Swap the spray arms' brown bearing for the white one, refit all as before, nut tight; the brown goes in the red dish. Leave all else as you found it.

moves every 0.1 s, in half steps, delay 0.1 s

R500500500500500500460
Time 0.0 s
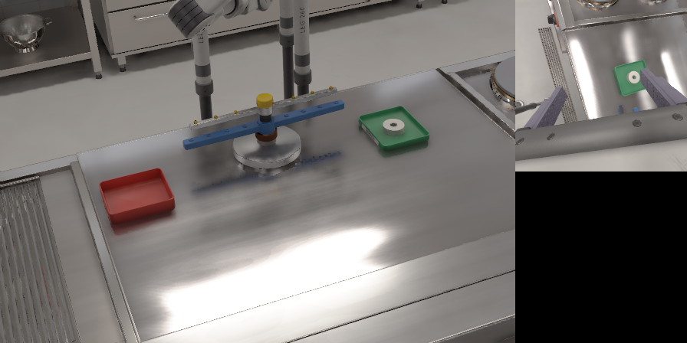C536 R557712725558580484525464410110e452707696

R492502491501504501460
R479506478503512506460
R462510461504520510460
R448514447505528514467
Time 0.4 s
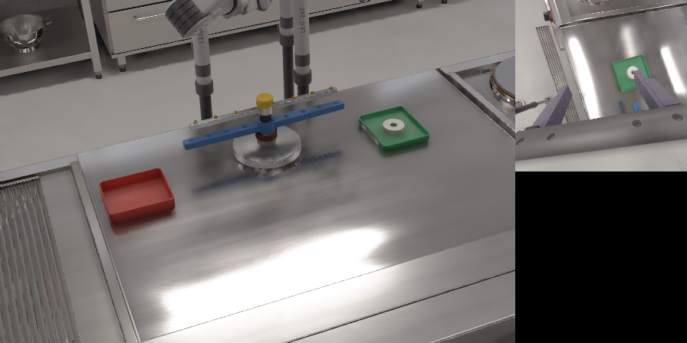C536 R554713722555581482520466408086e450707697

R440518438507532516500
R437520435508534517500
R436518434510534516500
R437518433510536516500
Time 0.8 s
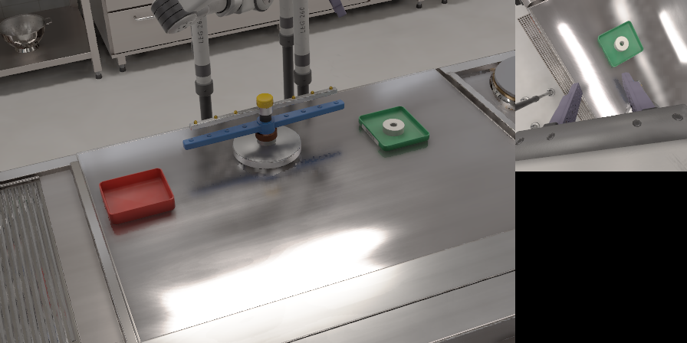C536 R542717709541588476502473404060e441706702

R439518434510536516500e460484533
R437518435511534514500e458470543
R437518435513534513500e463476539
R437518435513534513500
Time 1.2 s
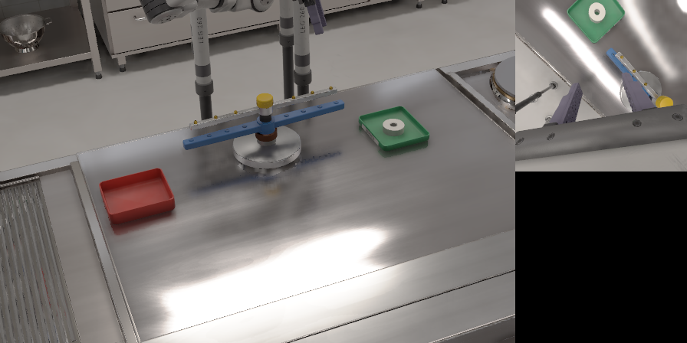C536 R529720695526593475481480404060e432704709

R439518434514534512500
R439518434514534512500e483474528
R436518434515534510500e484464532
R437516435514534509500
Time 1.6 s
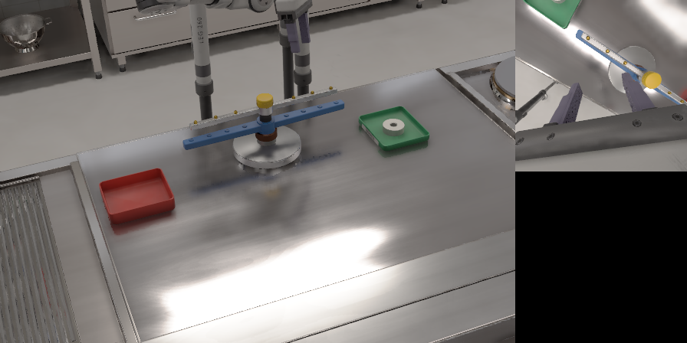C536 R516724681512597481459487410060e428700715

R437520435515534507500
R440526435515536507500
R442530440515534507500
R446536444515532507500
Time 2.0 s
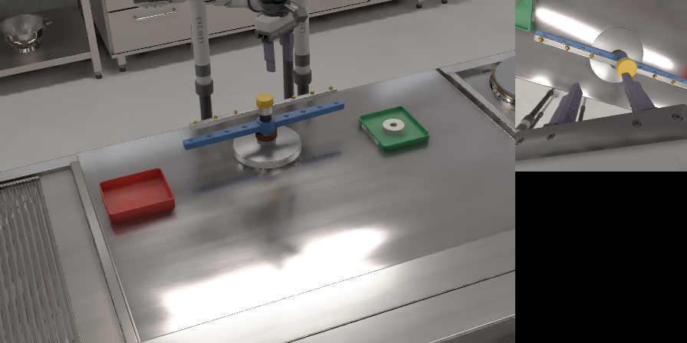C536 R503729668503600491438495422060e426698717

R455536451513528504500
R468530464510522502500
R482518481506512500500
hold
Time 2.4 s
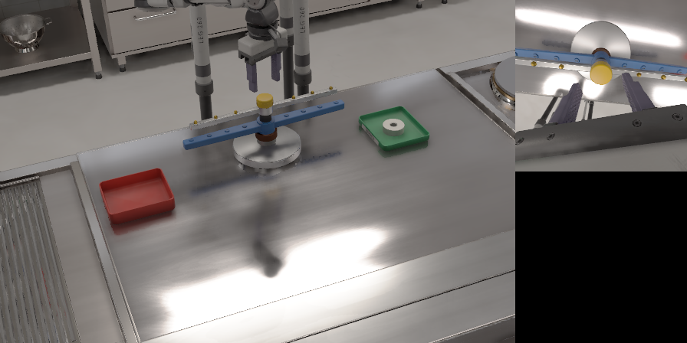C536 R494736659500600500424500434060e427699716

hold
hold
hold
R503514503500500500494
R504528507
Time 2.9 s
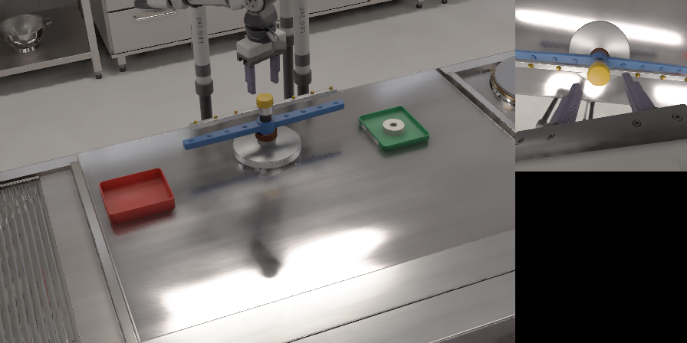C536 R494736659500600500424500435060e427700715

R503540506
R501544504
R501540501
R501530501
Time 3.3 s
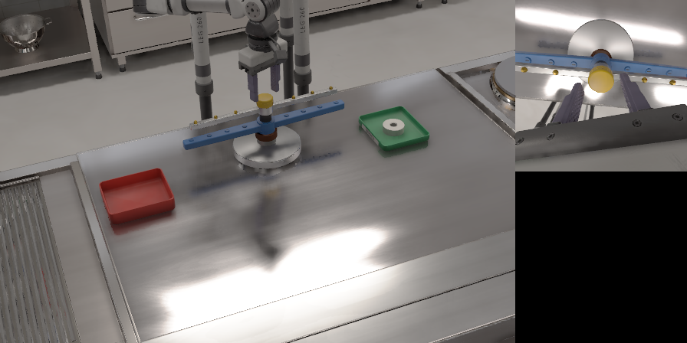C536 R495743660500600500424500435054e426703715

R500516500
hold
hold
R500500500500500500472
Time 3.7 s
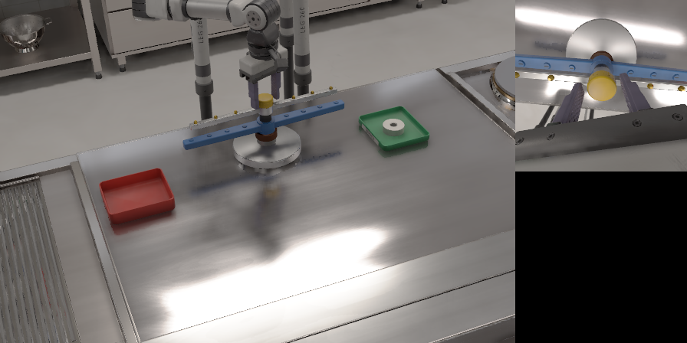C536 R495748660500600500424500435054e425705715

hold
hold
hold
hold
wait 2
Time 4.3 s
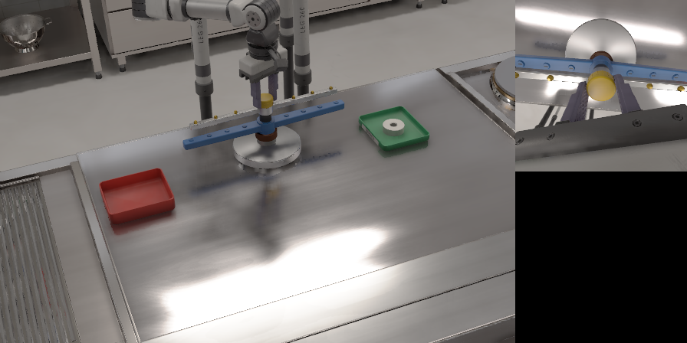C536 R494748660500600500424500435039e425705715

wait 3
R501498501500454500500
R501498501500408500500e501494501
R501496501500384500500
R500496503501382499500e501492501
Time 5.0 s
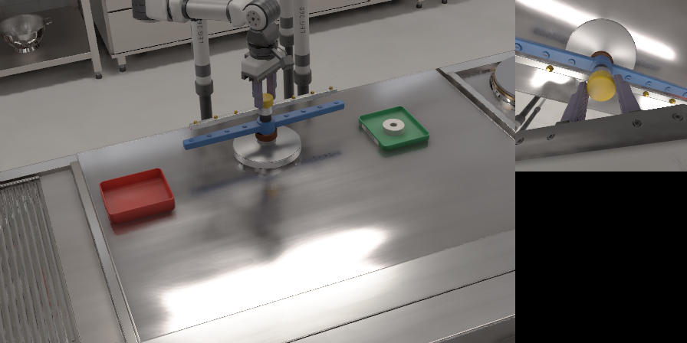C536 R494748660500600500447500415038e425705715

R500496503501382499500e500492503
R500494503501384499500
R500494503503384500500e501500499
R500494503503384500500e503492500
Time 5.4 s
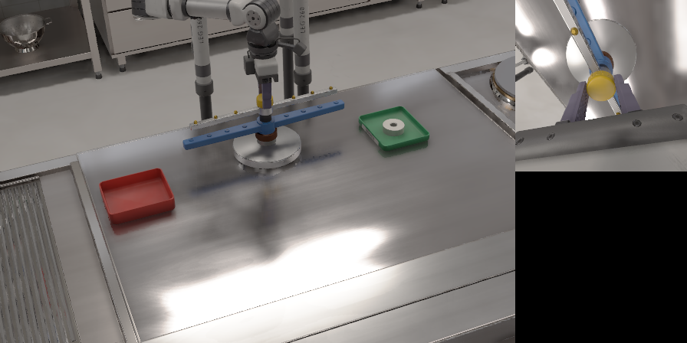C536 R495748660500600499528499404038e425705716

R500492503503384500500
R499492501503384500500e503492500
R499492501503384500500e503492500
R499494501501384501500e503506494
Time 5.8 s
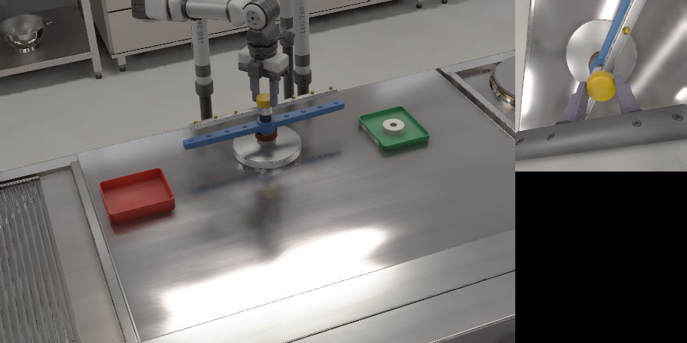C536 R494747660500600500590499456038e425705716

R500494500501382501500e501498499
R500494500500390500500e503490500
R500494500500430500500
hold
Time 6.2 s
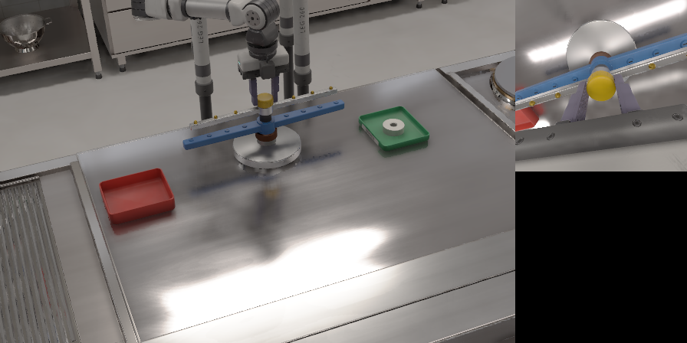C536 R494747660500600500593500536038e425705716

R500494500500496500500
hold
R500494500500500500512
hold
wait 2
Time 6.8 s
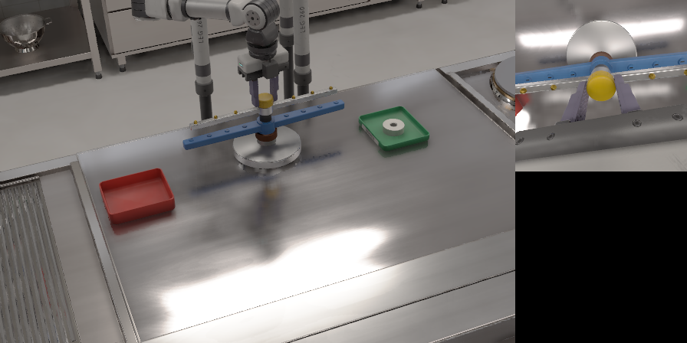C536 R494747660500600500588500547038e425705716

hold
hold
R500500500500508500500
R500500500500544500500
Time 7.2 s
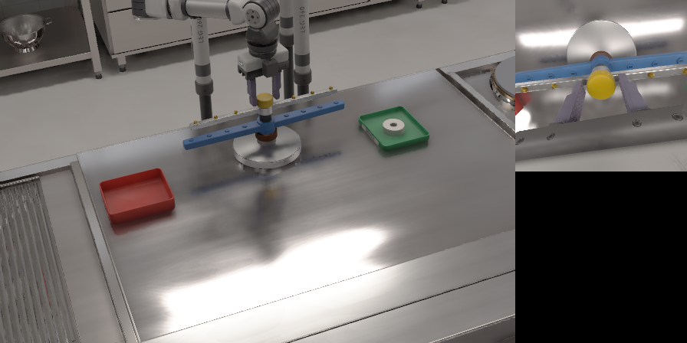C536 R494747660500600500588500547050e425705715

R500500500500586500500
R499502501499608501500
R499502501499612501500
R500500500500612500500
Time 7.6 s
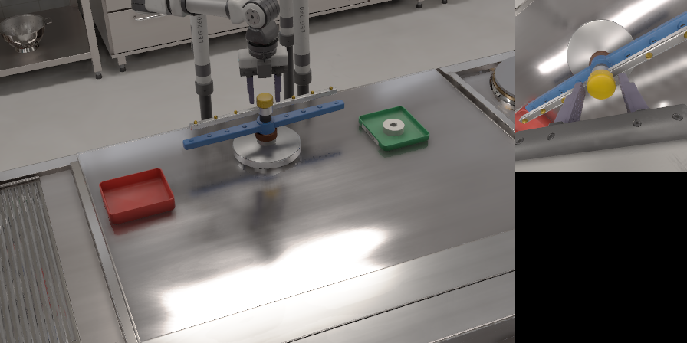C536 R494747660500600500600500498050e425701717

R500500500500612500500
R500500500500612500500e503486506
R500500500499610501500e501492504
R500500500500610500500e500502500
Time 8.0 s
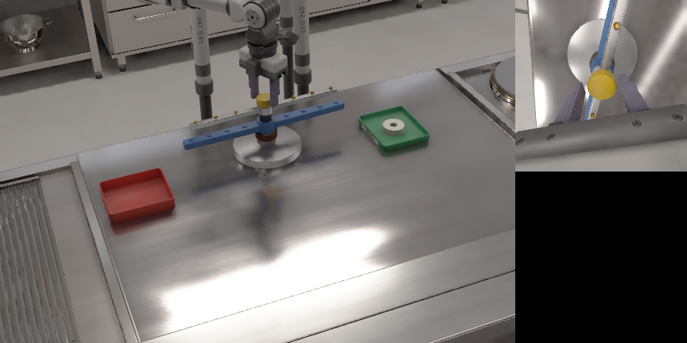C536 R494747660500600500568500426050e426696719

R500500500500612500500e499504499
R500500500499612501500
R500502500499612501500e500500500
R500500500499612501500
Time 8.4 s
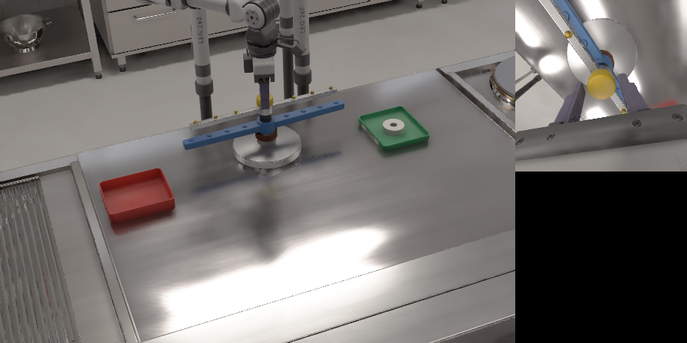C536 R494747660500600500494500400050e426695719

R501500499500612500500e499506499
R500500500499612501500e499504499
R500502500499612501500e497504500
R500500500499612501500e499504499
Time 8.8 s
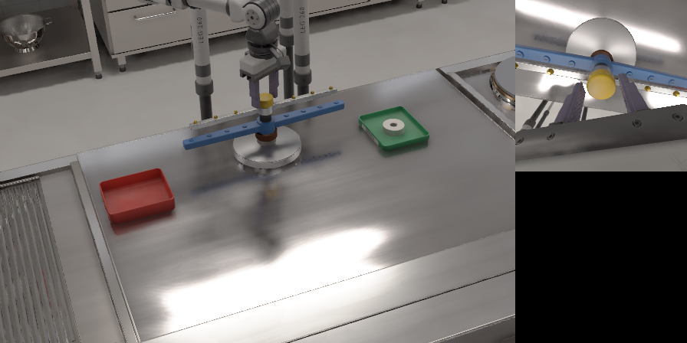C536 R494747660500600500424500435050e426696719

R500500500500612500500
R500500500500612500500e499504499
R500500500499612501500e500502500
R501500499499612501500e499506499
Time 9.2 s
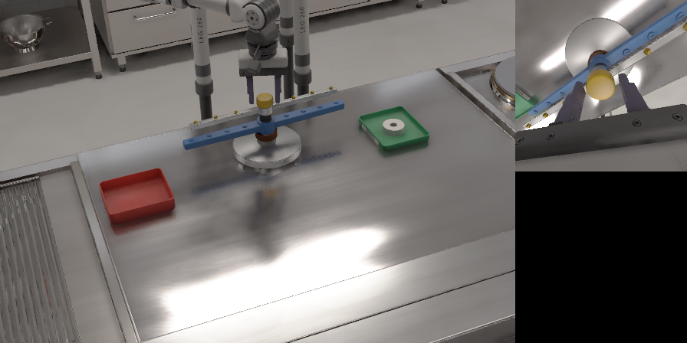C536 R494747660500600501400500510050e426695719

R500502500499612501500e500502500
R500500500499612501500
R500502500500612500500e500500500
R500500500500612500500e500500500
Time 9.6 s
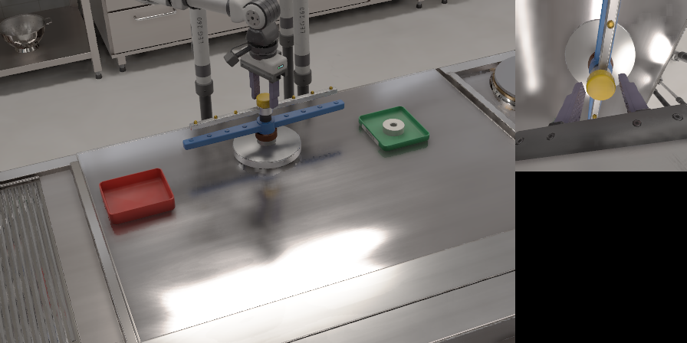C536 R494747660500600500438500578050e426695719

R500502500500612500500
R500500500499612501500
R500498500499604501500e504478507
R500500500500566500500
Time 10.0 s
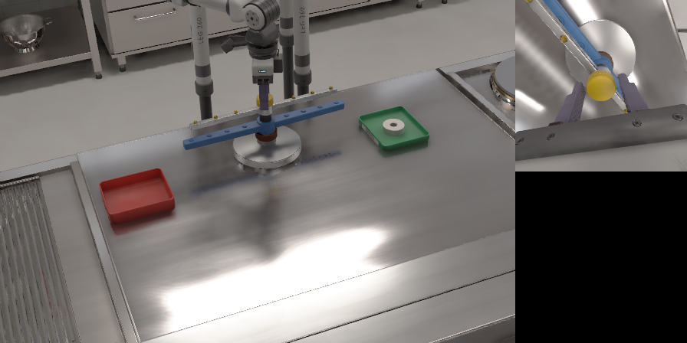C536 R494747660500600500514500599050e427691720

R499502499500526500500
hold
R500498500500500500475
hold
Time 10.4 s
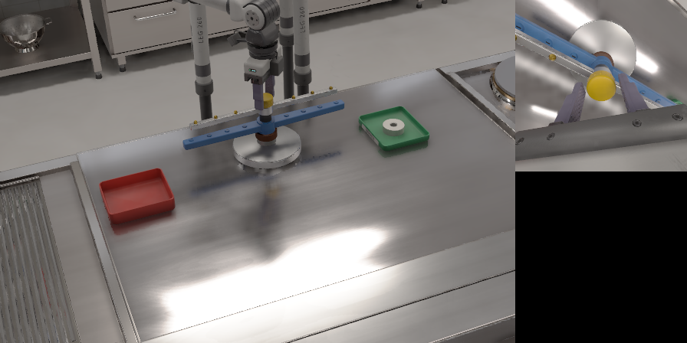C536 R494747660500600500542500591050e427690720

R500500500
hold
hold
hold
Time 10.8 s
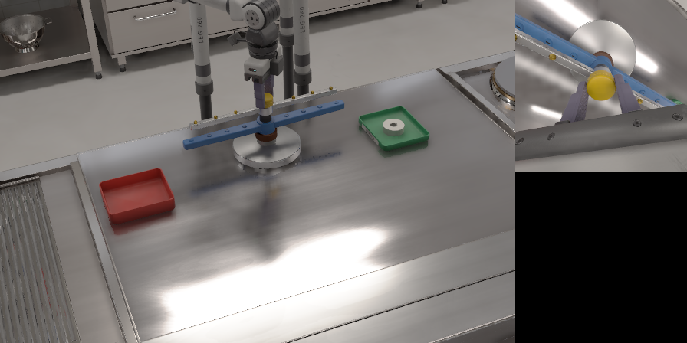C536 R494747660500600500542500591039e427690720

R500500500500492500500
R500500500500454500500e494520494
R500498500500412500500
R500498500501388499500
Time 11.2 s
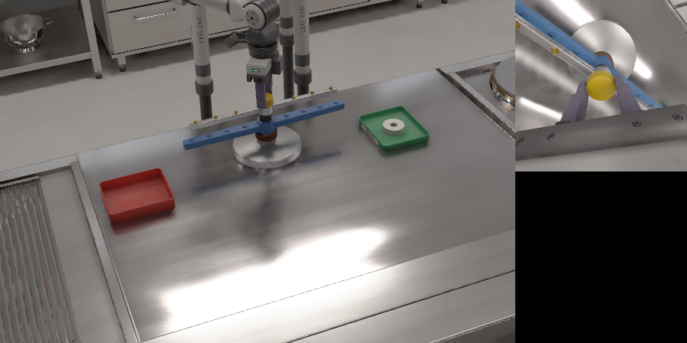C536 R494747660500600500522500598039e427692720

R500498500501384499500
R500496500501384499500e495538486
R501496501501384499500
R501494501501384499500
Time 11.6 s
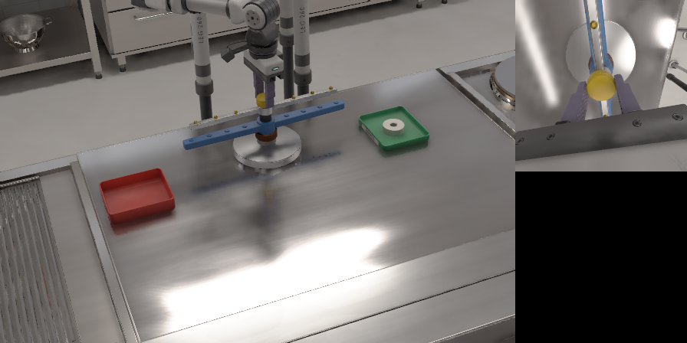C536 R494747660500600500443500582039e425700717

R501494501503384500500
R501494501501384501500e503502497
R500494500500384500500
R500494500500384500500
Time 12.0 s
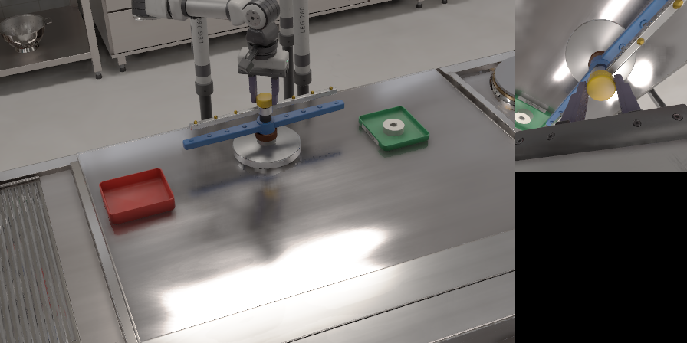C536 R494747660500600500401500513039e425704716

R499494501500384500500e501492501
R500494500501384499500
R500494500503384500500e501496499
R500494500503384500500e501490501
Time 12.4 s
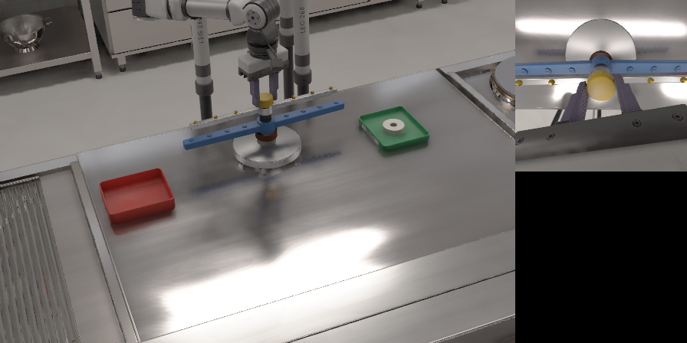C536 R494747660500600500424500435039e425705716

R500494500501384499500
R500494500501384499500e499508499
R500494500501384499500e500494503
R500494500501384499500
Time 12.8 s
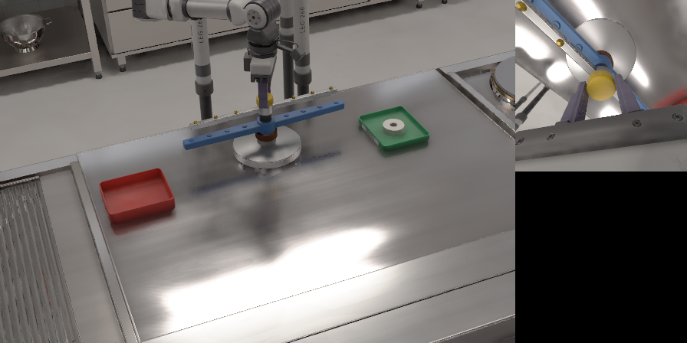C536 R494747660499600499497499400039e425706715

R500494500503384500500e501494501
R500494500503384500500e501490501
R500494500503384500500
R500494500503384500500e503492500
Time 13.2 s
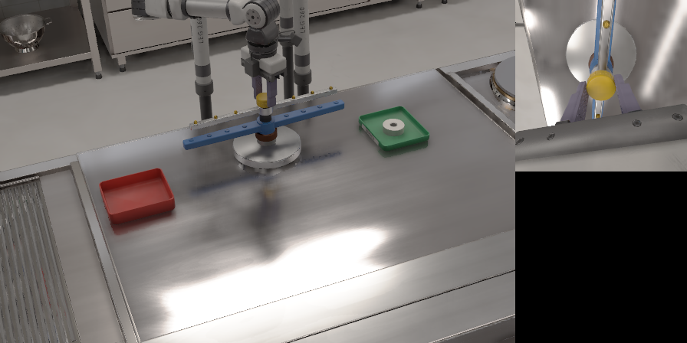C536 R494747660500600499572499430039e425705716

R500494500503384500500e503492500
R500494500501384501500
R500494500501384501500e503494500
R500494500500384500500e503492500
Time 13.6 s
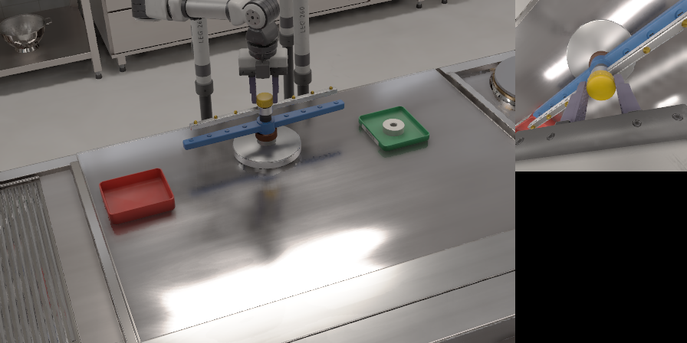C536 R494747660500600500600500506039e425706715

R500494500500392500500
R500494500500430500500
R500494500500472500500
hold
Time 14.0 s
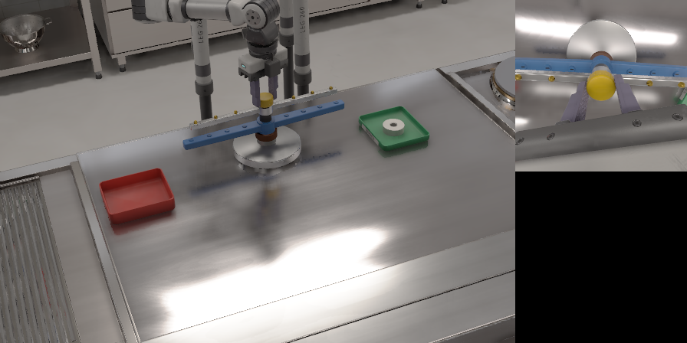C536 R494747660500600500578500563039e425707715

hold
R500494500500500500511
hold
hold
hold
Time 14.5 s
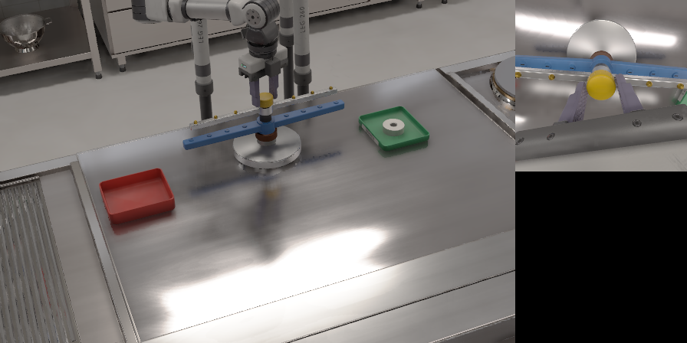C536 R494746660500600500577500564049e425707715

R500502500500508500500
R500502500500546500500
R500502500500588500500
R499500501500612500500e503466511
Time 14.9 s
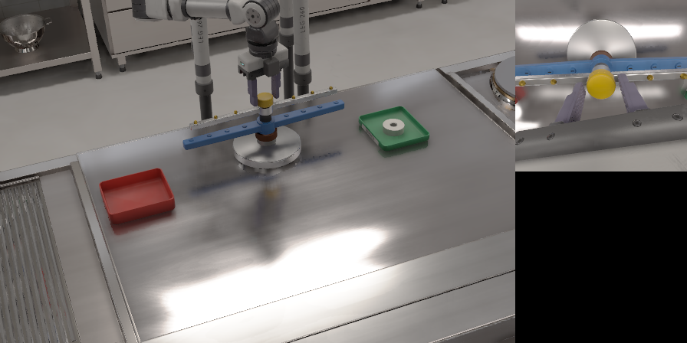C536 R494746660500600500589500546050e425706715

R500500500500616500500
R500500500500616500500
R500502500499616501500
R500502500499616501500
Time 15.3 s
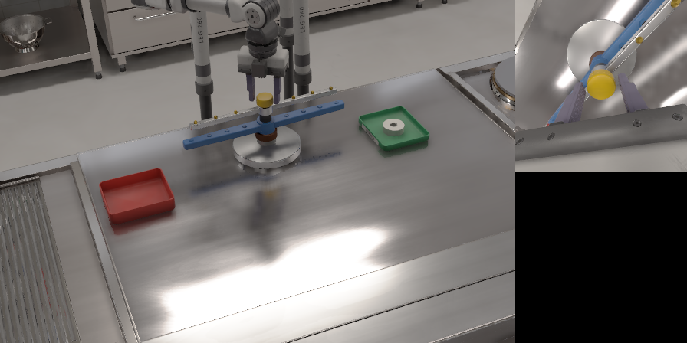C536 R494746660500600500594500465050e426699717

R500500500500616500500e501490504
R499500501500616500500
R500500500499616501500e499506499
R500500500499614501500
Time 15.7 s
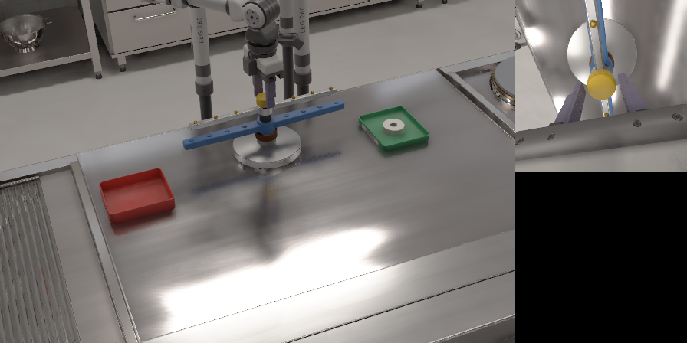C536 R494747660500600500537501407050e426695719

R501500499499614499500e497510497
R500500500499616501500e497504500
R500500500499616501500e500498500
R500500500499616501500e500500500
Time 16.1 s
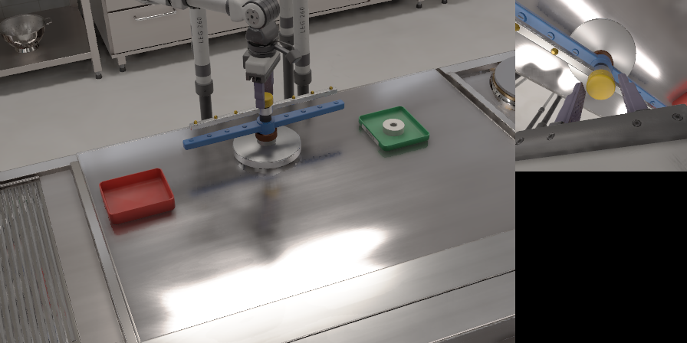C536 R494747660500600500457500410050e426696719

R500500500500616500500
R500502500500616500500e499506499
R500500500499616501500e499500501
R501500501499616501500e499504499
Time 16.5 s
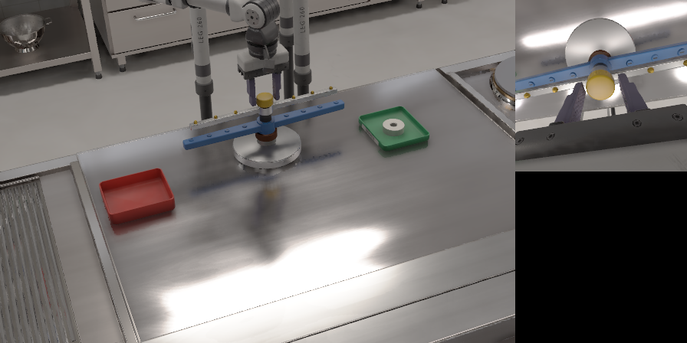C536 R494747660500600500404500472050e426695719

R499500501499616501500e499500501
R500500500500616500500e500496503
R500502500500616500500e500502500
R500500500499616501500e501496501
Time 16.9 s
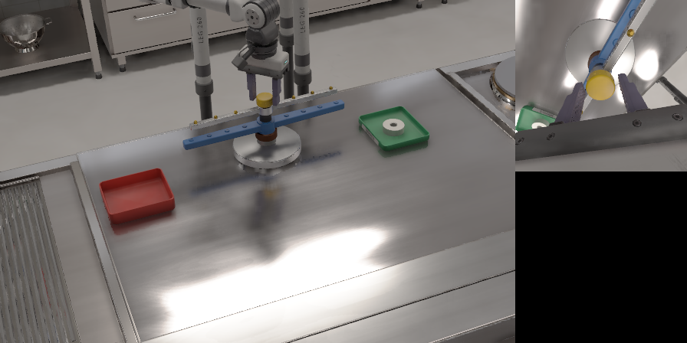C536 R494747660500600500415500552050e426695719

R500500500499616501500e499506499
R500500500499616501500e500498500
R500502500500616500500
R500500500500616500500
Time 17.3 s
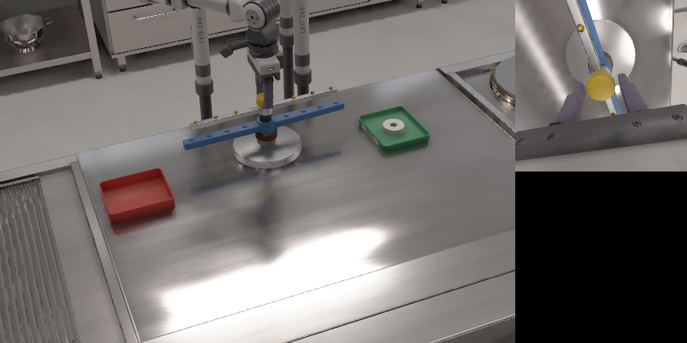C536 R494747660500600500481500598050e426695719

R500500500499608501500e501490504
R500500500499570501500e497512497
hold
R499500499500504500500
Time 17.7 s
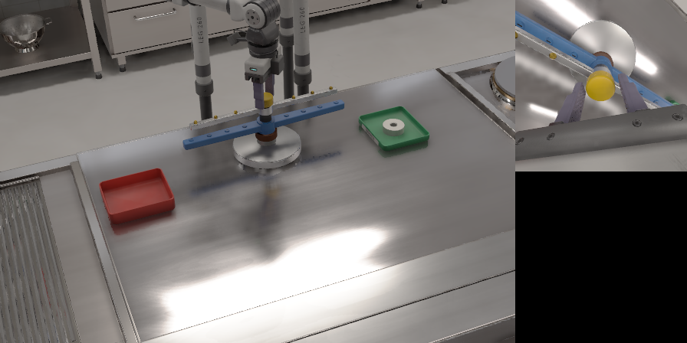C536 R494747660500600500542500591050e427693720

R500498500500500500476
hold
hold
hold
hold
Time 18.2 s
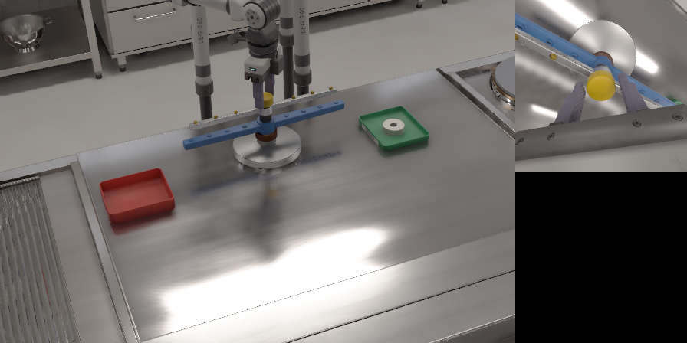C536 R494747660500600500542500591050e427693720

hold
R500500500500492500500
R500500500501454499500
R500498500501412499500
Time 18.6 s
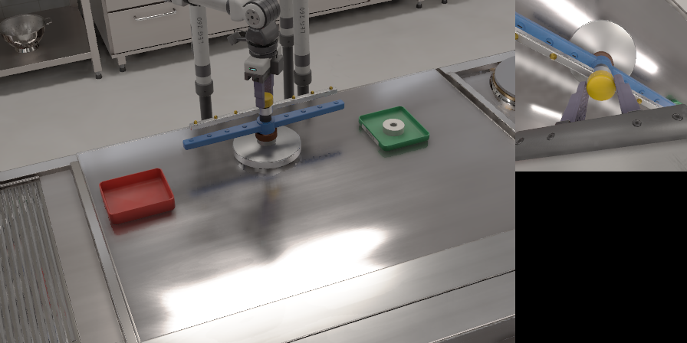C536 R494747660500600500540500592039e427693720

R500498500501388499500
R500498500501384499500
R500496500501384499500e496540484
R501496501503384500500
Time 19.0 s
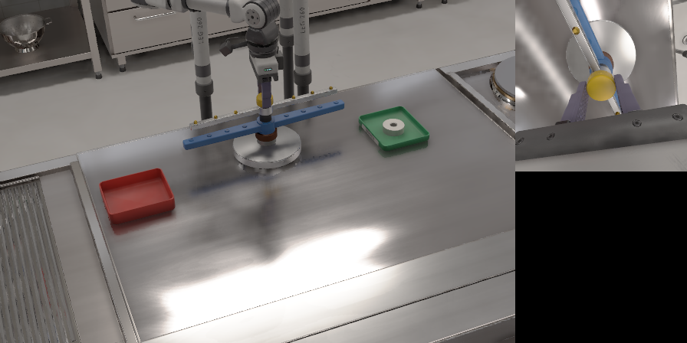C536 R494747660500600499470501596039e426699718

R501494501503384500500
R501494501503384500500e503500497
R499494501503384500500
R499494501501384501500e501500499
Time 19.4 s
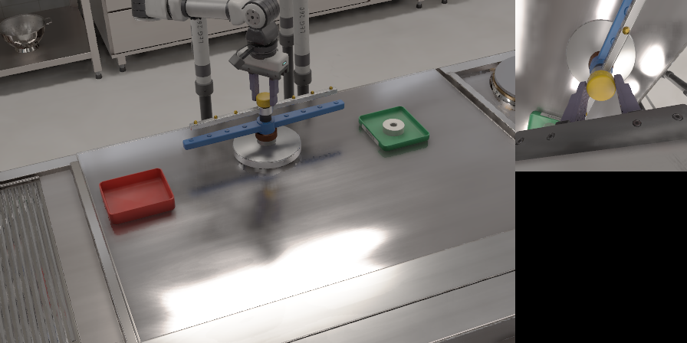C536 R494747660500600500409500543039e425705716

R499494501501384501500e501490501
R499494501500384500500
R499494501500384500500e501502499
R499494501503384500500e503494500
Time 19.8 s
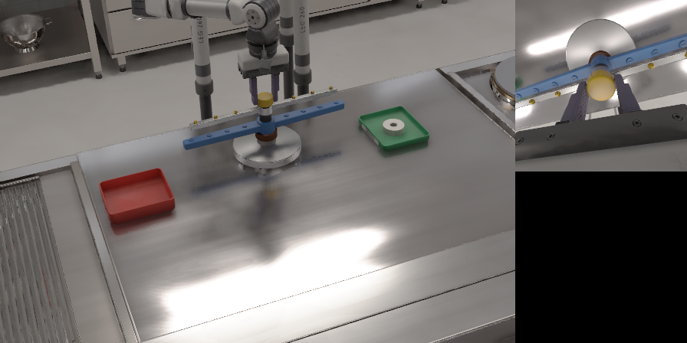C536 R494747660500600500408500462039e425705716

R499494501503384500500
R499494501501384501500e501492501
R499494501501384499500e500492503
R499494501501384499500
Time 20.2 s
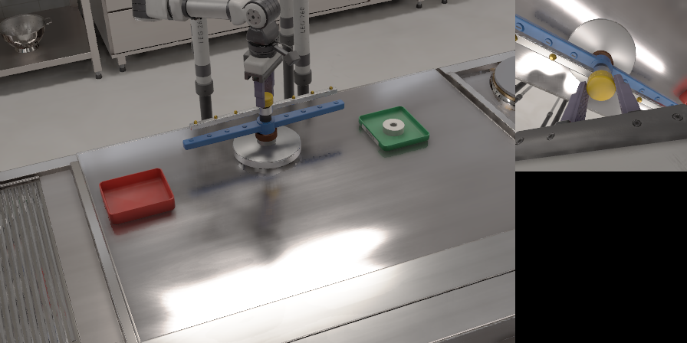C536 R494747660500600500466499406039e425705715

R499494501503384500500e501500499
R499494501503384500500e503492500
R499494501503384500500
R499494501501384501500e503492500
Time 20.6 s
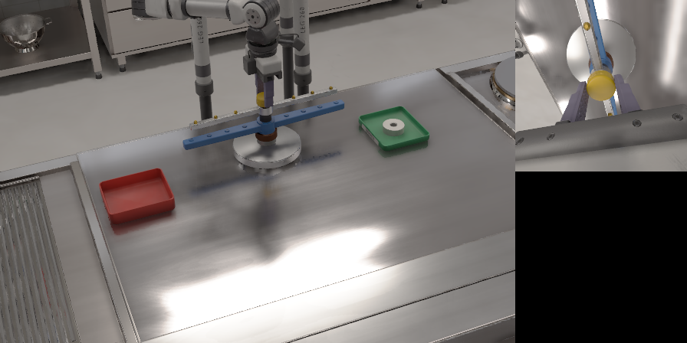C536 R494747660500600499547499412039e425705716

R499494501501384501500e503492500
R500494500501384501500e504494499
R499494499501384501500e503492500
R500494500501384501500
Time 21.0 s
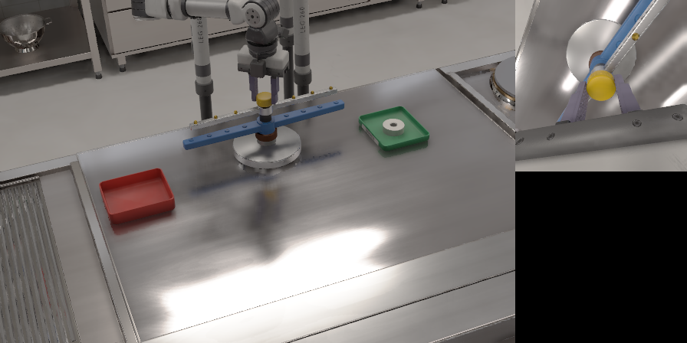C536 R494747660500600499597499475039e425705716

R500494500501384501500
R500494500501390501500e503516492
R500494500501430501500
R500494500500472500500
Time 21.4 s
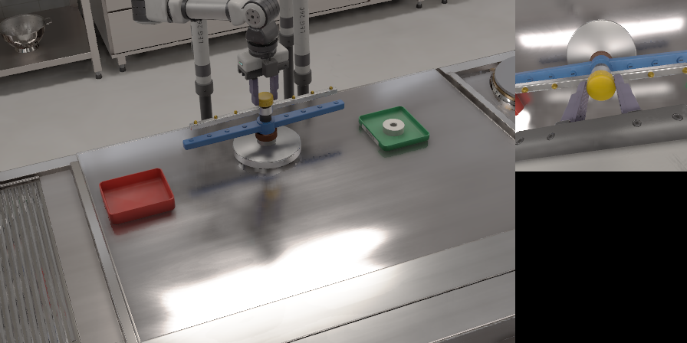C536 R494746660500600500584500554039e425707715

hold
hold
R500494500500500500511
hold
hold
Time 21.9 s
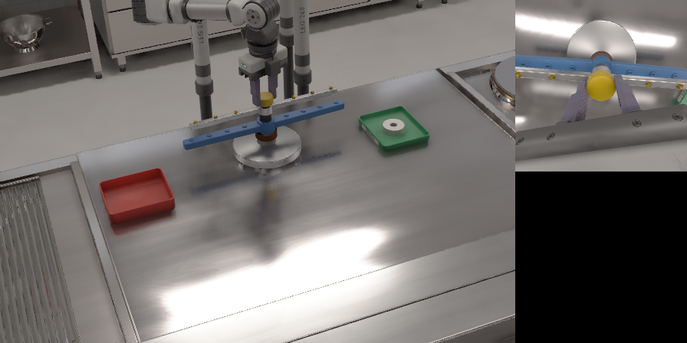C536 R494746660500600500577500564039e425708714

hold
hold
hold
R500502500500508500500
